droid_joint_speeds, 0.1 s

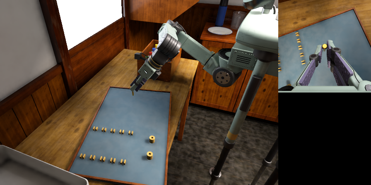R joints 8 112 -66 120 -93 101 108, 538 363 163, 51 20 -83, 12 -98 -16, 11. Torso joints 583. Base. Camera 120 952 665, 45 -67 -59, -83 -55 -1

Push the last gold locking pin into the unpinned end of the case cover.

[0.58, -0.16, 0.24, 0.04, 0.12, 0.03, -0.08, 0.95, -0.002, 0.000, 0.000, 0.00]
